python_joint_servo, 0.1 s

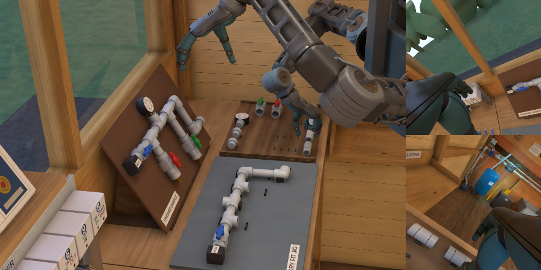R joints 41 86 -72 134 100 -85 -116, 202 -305 86, 1 1 -100, -95 33 0, 27, tips 15 17 124, 15 76 125, 7 43 74, -10 40 66. L joints 111 34 -70 88 -104 101 -130, 566 143 553, 0 0 -100, -100 0 0, 96, tips 15 12 123, 21 -106 124, 4 -106 125, -13 -107 122. Torso joints 629. Base. Camera 686 1536 1107, -6 -88 -47, -99 10 -5
right.servo_j([0.717, 1.492, -1.257, 2.346, 1.743, -1.485, -2.025])
right.gripper.move(0.027)
right.move_thumb(0.015, 0.017, 0.124)
right.move_index(0.015, 0.076, 0.125)
right.move_middle(0.007, 0.043, 0.074)
right.move_ring(-0.010, 0.040, 0.066)
left.servo_j([1.940, 0.594, -1.214, 1.536, -1.809, 1.757, -2.261])
left.gripper.move(0.096)
left.move_thumb(0.015, 0.012, 0.123)
left.move_index(0.021, -0.106, 0.124)
left.move_middle(0.004, -0.106, 0.125)
left.move_ring(-0.013, -0.107, 0.122)
torso.move(0.629)
base.move(0.000, 0.000, 0.000)

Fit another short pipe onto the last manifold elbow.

right.servo_j([0.705, 1.485, -1.265, 2.333, 1.726, -1.476, -2.032])
right.move_thumb(0.015, 0.018, 0.124)
right.move_index(0.014, 0.076, 0.125)
right.move_ring(-0.010, 0.040, 0.065)
